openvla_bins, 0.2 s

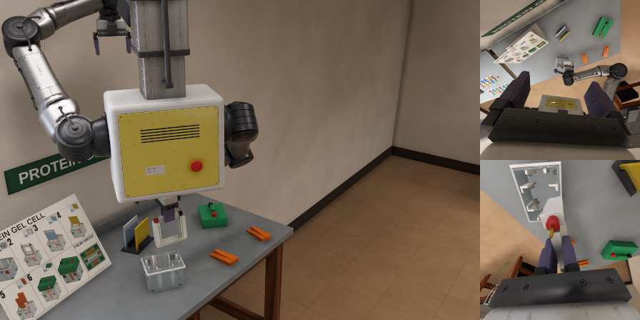R -253 199 1702, 4 91 41, -49 -34 81, 14. L -438 -380 1671, -1 92 39, 95 -12 30, 94. Base. Camera 1069, 1 -92 -38

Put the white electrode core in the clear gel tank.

116 142 101 130 144 132 1 128 128 128 128 128 128 255 128 128 128
